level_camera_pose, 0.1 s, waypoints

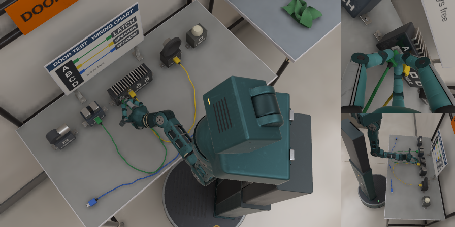R -210 1379 535, -59 37 71, 55 -46 70, 9, tips 0 -19 151, 0 0 149, -16 9 151. Base. Camera 1445, -1 94 33, 100 1 0
R448845384441537571555454570009t500500500i500500500m500500500 B500500500

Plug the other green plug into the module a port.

R446845385441537571555454570000t499521489i484491487m525483482
